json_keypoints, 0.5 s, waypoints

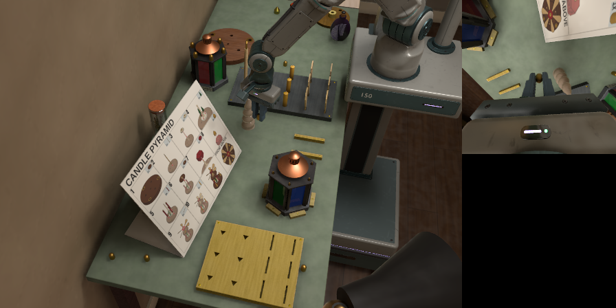R 315 -379 134, 0 0 -100, -33 -94 0, 14. Base. Camera 1329 -210 1145, -63 -16 -76, -24 97 0
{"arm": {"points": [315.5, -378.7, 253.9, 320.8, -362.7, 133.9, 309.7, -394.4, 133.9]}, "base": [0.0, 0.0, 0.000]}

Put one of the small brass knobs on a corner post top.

{"arm": {"points": [385.0, -279.9, 287.5, 386.9, -269.6, 167.6, 382.1, -289.0, 167.5]}}
